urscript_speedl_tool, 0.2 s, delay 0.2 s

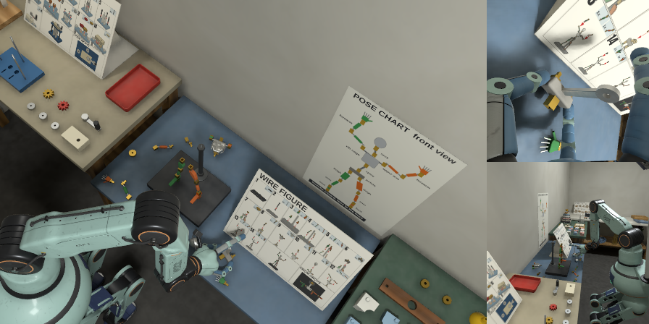R 86 1488 404, 68 58 45, 72 -41 -56, 94, tips 0 -35 145, 78 45 143, -34 20 147. Base. Camera 2192, 8 89 44, 100 -9 0

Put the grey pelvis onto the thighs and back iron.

speedl(in_tool([0.002, 0.001, -0.002, 0.00, 0.00, 0.00]), a=5)
rq_move(113)
set_thumb([0.000, 0.000, 0.000])
set_index([0.000, 0.000, 0.000])
set_middle([0.000, 0.000, 0.000])
set_base([0.000, 0.000, 0.00])
